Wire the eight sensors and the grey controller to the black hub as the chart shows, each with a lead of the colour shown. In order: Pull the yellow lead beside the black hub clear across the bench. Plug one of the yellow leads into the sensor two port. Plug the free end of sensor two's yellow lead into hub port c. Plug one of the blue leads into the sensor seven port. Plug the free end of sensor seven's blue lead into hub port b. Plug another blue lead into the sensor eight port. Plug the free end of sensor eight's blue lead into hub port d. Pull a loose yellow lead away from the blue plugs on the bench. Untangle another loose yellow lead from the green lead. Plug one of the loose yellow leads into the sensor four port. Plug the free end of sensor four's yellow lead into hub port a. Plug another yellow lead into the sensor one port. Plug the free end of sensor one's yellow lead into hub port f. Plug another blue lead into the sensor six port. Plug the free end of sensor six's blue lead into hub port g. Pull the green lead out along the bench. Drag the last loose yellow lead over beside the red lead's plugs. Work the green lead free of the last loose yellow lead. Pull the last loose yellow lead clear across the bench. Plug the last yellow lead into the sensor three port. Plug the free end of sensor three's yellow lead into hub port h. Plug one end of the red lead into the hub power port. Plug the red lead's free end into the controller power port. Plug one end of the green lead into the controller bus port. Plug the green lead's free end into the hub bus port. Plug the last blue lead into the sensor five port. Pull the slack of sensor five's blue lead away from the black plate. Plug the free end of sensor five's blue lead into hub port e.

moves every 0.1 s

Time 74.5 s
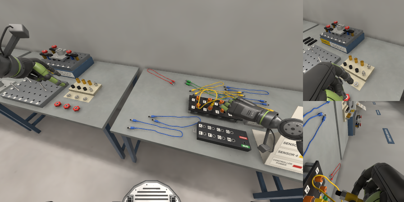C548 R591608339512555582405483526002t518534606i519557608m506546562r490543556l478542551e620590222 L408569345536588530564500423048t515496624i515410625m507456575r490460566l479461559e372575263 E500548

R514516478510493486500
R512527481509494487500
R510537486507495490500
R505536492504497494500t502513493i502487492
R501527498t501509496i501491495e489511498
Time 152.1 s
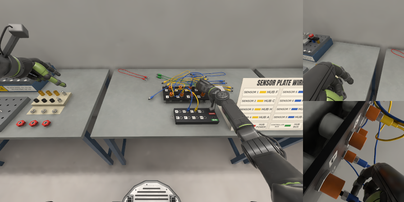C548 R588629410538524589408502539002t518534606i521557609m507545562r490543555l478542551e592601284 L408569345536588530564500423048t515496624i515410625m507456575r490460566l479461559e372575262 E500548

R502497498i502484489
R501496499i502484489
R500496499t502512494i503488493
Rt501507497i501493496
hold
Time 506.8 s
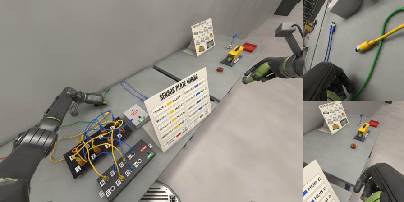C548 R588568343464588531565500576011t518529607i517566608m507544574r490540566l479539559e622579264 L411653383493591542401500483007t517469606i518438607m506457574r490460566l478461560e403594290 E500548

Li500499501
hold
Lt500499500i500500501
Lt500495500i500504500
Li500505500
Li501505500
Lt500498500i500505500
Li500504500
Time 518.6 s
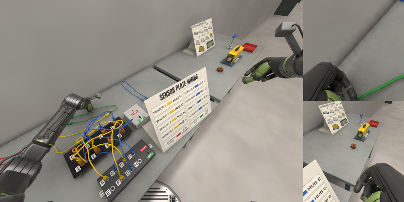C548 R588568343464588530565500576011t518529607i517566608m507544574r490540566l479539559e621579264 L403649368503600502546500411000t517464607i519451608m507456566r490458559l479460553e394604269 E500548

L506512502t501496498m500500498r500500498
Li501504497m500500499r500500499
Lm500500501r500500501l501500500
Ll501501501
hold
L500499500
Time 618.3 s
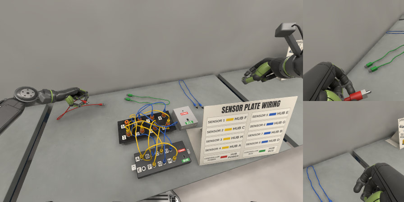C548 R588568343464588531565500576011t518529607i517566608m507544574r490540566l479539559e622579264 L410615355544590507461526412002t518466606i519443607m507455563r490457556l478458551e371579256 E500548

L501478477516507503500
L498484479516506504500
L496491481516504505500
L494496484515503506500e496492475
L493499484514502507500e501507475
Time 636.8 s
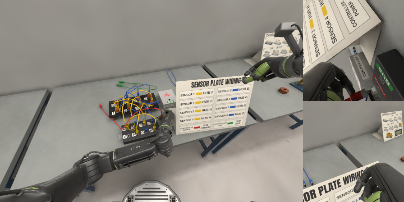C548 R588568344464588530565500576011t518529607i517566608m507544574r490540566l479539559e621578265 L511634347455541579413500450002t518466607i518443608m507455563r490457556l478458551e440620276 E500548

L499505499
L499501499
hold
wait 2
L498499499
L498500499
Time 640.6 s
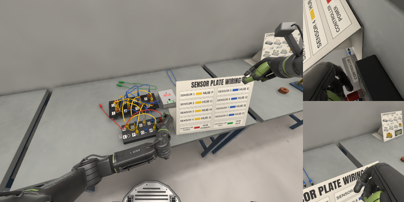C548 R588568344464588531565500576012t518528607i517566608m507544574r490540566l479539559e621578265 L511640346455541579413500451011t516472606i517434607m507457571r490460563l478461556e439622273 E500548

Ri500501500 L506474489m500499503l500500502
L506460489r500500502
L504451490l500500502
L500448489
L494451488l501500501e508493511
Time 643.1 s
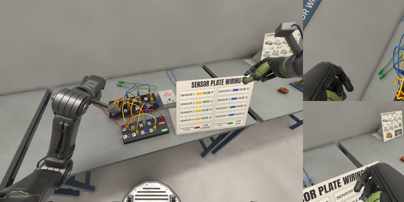C548 R588568344464588531565500576014t518527607i517567608m507544574r490540566l479539559e621579265 L441588346474587542482539410011t517471606i517434607m507456574r490460566l479461559e414615274 E500548

L493488501498489485500
L494488500498489486500
L496487500498489486500
L497488500497489486500
L495488499497490486500e506490516
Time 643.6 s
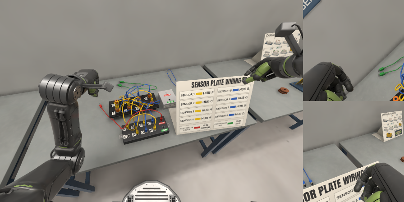C548 R588568344464588531565500576014t518527607i517567608m507544574r490540566l479539559e621578264 L440582346491594534512535407011t517471606i517434607m507456574r490460566l479461559e423613283 E500548

L491488499498490486500e477482512
L485488499498489486500e442469504
L478489497497489485500e440467498
L472489496497489485500e458476494
L469488496498489485500e471484491
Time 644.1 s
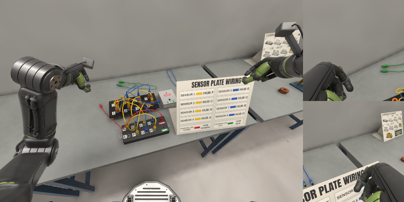C548 R588568343464588531565500576014t518527607i517567608m507544574r490540566l479539559e622578264 L432576345511595530539524411011t517471606i517434607m507456574r490460566l479461559e402600285 E500548

L466488497498490485500e472486487
L463489497497490485500e471485484
L461489496497489486500e471484482
L461489495498489486500e473484481
L469491496498492489500e478487483
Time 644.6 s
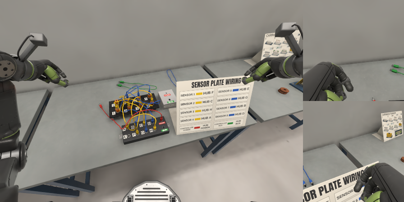C548 R588568343464588531565500576014t518527607i517567608m507544574r490540566l479539559e622578264 L413570344531590530560506420011t517471606i517434607m507456574r490460566l479461559e387591276 E500548

L478494497499494492500e484488486
L489496498e491493491
L497498499500499499500
hold
hold
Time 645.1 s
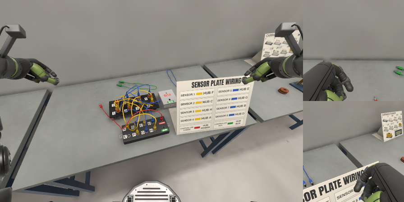C548 R588568344464588531565500576014t518527607i517567608m507544574r490540566l479539559e622579264 L407568343536588530564500423011t517471606i517434607m507456574r490460566l479461559e382588272 E500548

hold
hold
L500499498
L501499498
hold
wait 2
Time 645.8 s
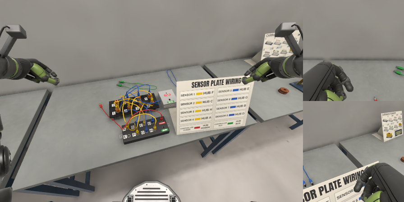C548 R588568344464588530565500576014t518527607i517567608m507544574r490540566l479539559e622579264 L407568343536588530564500423011t517471606i517434607m507456574r490460566l479461559e382588272 E500548

B500502501
B500510505
B499521510
B499531515
B499540520
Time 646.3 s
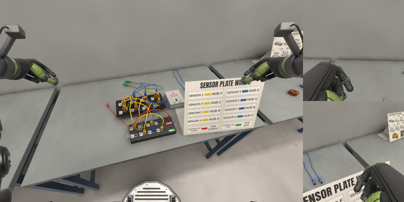C548 R587568343464588530565500576014t518527607i517567608m507544574r490540566l479539559e622578264 L406568343536588530564500423011t517471606i517434607m507456574r490460566l479461559e383589272 E500548

B498548524
B497554527
L500499498 B497558529
B498560530
B498561531
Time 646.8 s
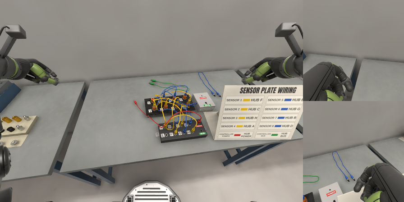C548 R588568343464588531565500576014t518527607i517567608m507544574r490540566l479539559e625578263 L407568343536588530564500423011t517471606i517434607m507456574r490460566l479461559e386588273 E500548

B497559530
B497555528
B498549524
B499542521
B499534517
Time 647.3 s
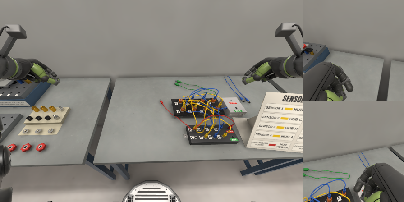C548 R589568343464588531565500576014t518527607i517567608m507544574r490540566l479539559e625579264 L408569343536588530564500423011t517471606i517434607m507456574r490460566l479461559e386588273 E500548

B499524512
B500513506
hold
hold
hold
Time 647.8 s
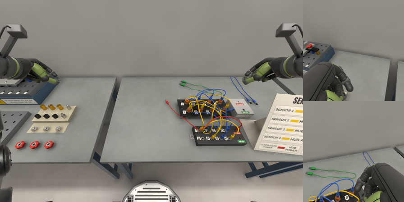C548 R589568344464588530565500576014t518527607i517567608m507544574r490540566l479539559e622579264 L408568343536588530564500423011t517471606i517434607m507456574r490460566l479461559e382588272 E500548

hold
hold
hold
hold
hold
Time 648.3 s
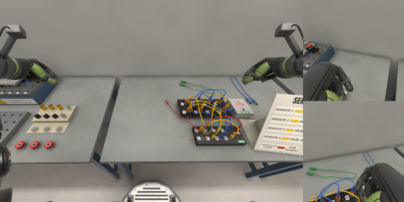C548 R588568344464588531565500576014t518527607i517567608m507544574r490540566l479539559e622579264 L407569343536588530564500423011t517471606i517434607m507456574r490460566l479461559e382588272 E500548

hold
R491508504500503500500
R480518509500506500500
R472526514500508500500
R468530516500509500500
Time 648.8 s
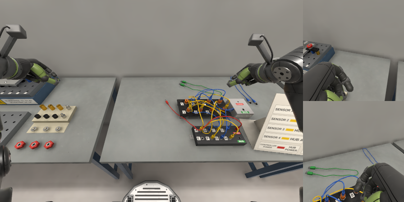C548 R579578349467588533572501570014t518527607i517567608m507544574r490540566l479539559e618583270 L407568343536588530564500423011t517471606i517434607m507456574r490460566l479461559e382588272 E500548

R467532517501510500500
R467532517501510500500
R467533517500510500500
R467532517500510500500
R466532517500510500500
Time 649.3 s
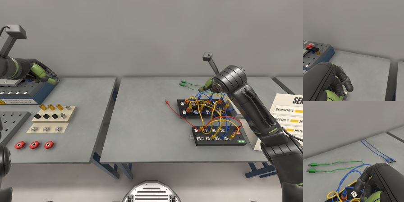C548 R561596359474588539584500555014t518527607i517567608m507544574r490540566l479539559e602594282 L407568343536588530564500423011t517471606i517434607m507456574r490460566l479461559e382588272 E500548

R466532517500510500500
R467532517500510500500
R468532517501510500500
R468532517501510500500e464510513
R467533517500510500500e462507513
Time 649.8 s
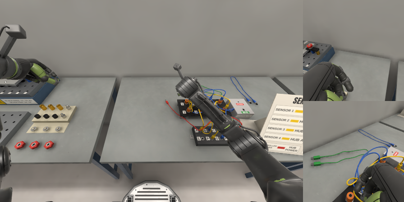C548 R543615369482588543592500538014t518527607i517567608m507544574r490540566l479539559e582602290 L407568343536588530564500423011t517471606i517434607m507456574r490460566l479461559e383588272 E500548

R468532517500510500500e459506512
R469533517500509500500e459505510
R473536517501508500500e462504507
R479538515501507500500e467503504
R489533510
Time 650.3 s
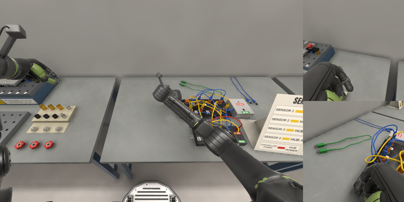C548 R529635378489588545597499524014t518527607i517567608m507544574r490540566l479539559e562604295 L407568343536588530564500423011t517471606i517434607m507456574r490460566l479461559e383588272 E500548

R497525505
R501514502500500501500
hold
hold
hold
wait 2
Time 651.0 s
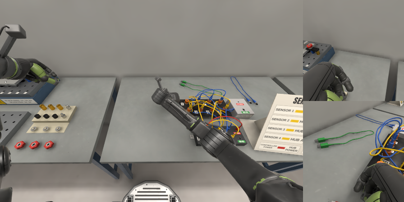C548 R528640380489588545597500524014t518527607i517567608m507544574r490540566l479539559e559605294 L407568343536588530564500423011t517471606i517434607m507456574r490460566l479461559e383588272 E500548

R502499499
hold
hold
hold
R500507504
R498515508500501500500
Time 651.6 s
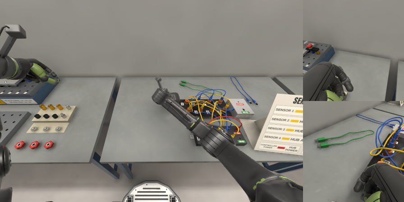C548 R528641381489588545597500524014t518527607i517567608m507544574r490540566l479539559e558605294 L407568343536588530564500423011t517471606i517434607m507456574r490460566l479461559e383588272 E500548

R497520511500502500500
R497522512501502500500
R498517509
R499509504
R500503501
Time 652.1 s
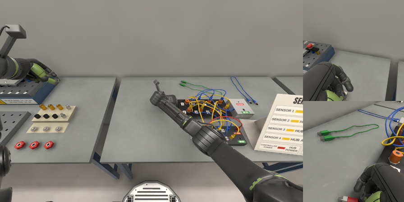C548 R527651386490588546598500521014t518527607i517567608m507544574r490540566l479539559e551604296 L408569343536588530564500423011t517471606i517434607m507456574r490460566l479461559e383588272 E500548

hold
hold
hold
R501500499500501501500
R502503499
R501504499
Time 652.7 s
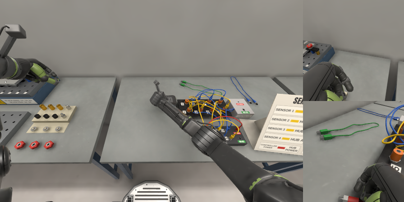C548 R527653386490588546598501521014t518527607i517567608m507544574r490540566l479539559e550604296 L407568343536588530564500423011t517471606i517434607m507456574r490460566l479461559e383588272 E500548

R501504499
R501504499
R501505499
R501505499
R500504499
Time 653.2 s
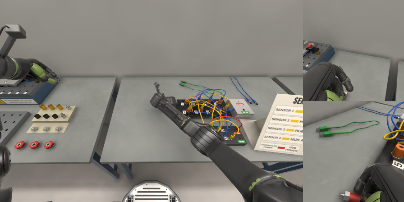C548 R527655386490588546598500521014t518527606i517567608m507544574r490540566l479539559e549604296 L408568343536588530564500423011t517471606i517434607m507456574r490460566l479461559e383588272 E500548

R501499499
hold
hold
Rm499499500
hold
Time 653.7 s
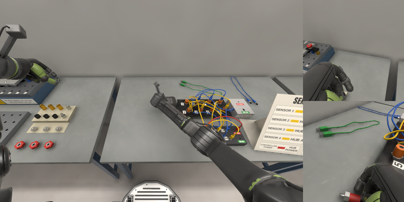C548 R527655386490588546598500521013t518527606i517567608m506544574r490540566l479539559e549604296 L408568343536588530564500423011t517471606i517434607m507456574r490460566l479461559e383588272 E500548

Rm499500501
Rm500500501
R500499499t500505500i500495500
hold
Ri501495500
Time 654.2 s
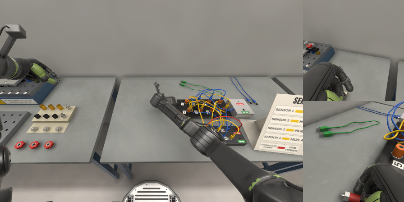C548 R527655386490588546598500521008t518530607i518564608m506543574r490540566l479539559e549604296 L408568343536588530564500423011t517471606i517434607m507456574r490460566l479461559e383588272 E500548

Rt500502500i501495500
Ri501495500
Rt500502500i500495500m500501500
Ri499500500
Rt500501499i500498499m500500499
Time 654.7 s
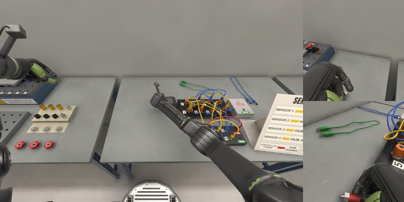C548 R527655386490588546598501521004t518533607i518559608m506544574r490540566l479539559e549604296 L407568343536588530564500423011t517471606i517434607m507456574r490460566l479461559e383588272 E500548

Rt500503497i501496497m500500497r500500498l500501498
Rt500505497i501494497r500500497
Rt501503498i501496498m500500497l501500497
R501499499t500502499m500500497r500500497l501500498
Ri500497499m500500497r500500497l500500498
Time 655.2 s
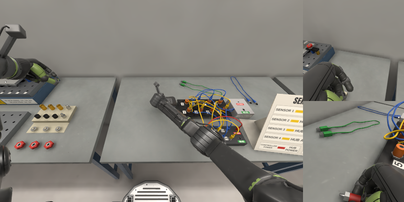C548 R527655386490588546598501521002t518534606i519558607m506544570r491540562l479540556e549604295 L408568343536588530564500423011t517471606i517434607m507456574r490460566l479461559e383588272 E500548

Rm500500497l500500498
Rt500502499r499501498l500501498
hold
hold
R505486496t500503499i501495499
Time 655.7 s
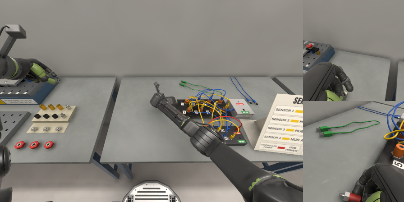C548 R527655386490588546598500521002t518534606i518558608m506544567r490541560l479541554e549604296 L408568343536588530564500423011t517471606i517434607m507456574r490460566l479461559e383588272 E500548

R511472492t500505497i501493497m500501499r500501499
R518462487t500507497i501491496m500501498r500501498l500500498
R520458484499500500500t501509496i502490495m500501497
R507455485t501510495i502489494r500501498l500501498
R491454489499499499500t501512494i503488493m500500498r500501498e501489510
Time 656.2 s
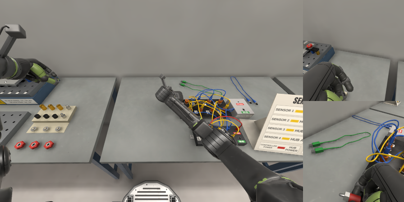C548 R533636380490588546598501520002t518534606i518557608m506545564r490542557l478541552e560605294 L407568343536588530564500423011t517471606i517434607m507456574r490460566l479461559e382588272 E500548

R487451494498497499500t501513493i503487492e497483515
R491448497497496498500t501515492i503486491e497480517
R497446497497495498500e499478517
R502446496496494498500e502477516
R505454496495492497500t501510495i502489494m500501499e510473516
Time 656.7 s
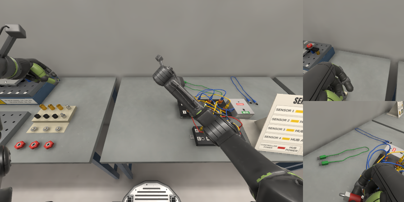C548 R529608378489591540596499528002t518534606i519557608m506545563r490543556l478542551e561595302 L408568343536588530564500423011t517471606i517434607m507456574r490460566l479461559e383588272 E500548

R506465496495491497500t501509496i502491495r500501499l500500499e529455520
R508475495493490496500t501507497i502492496e538446518
R512487493491488495500t501509496i502490495e530461509
R511496492490486495500t501511494i501489493e520483501
R510498493490485495500t501507496i500492495e515493498
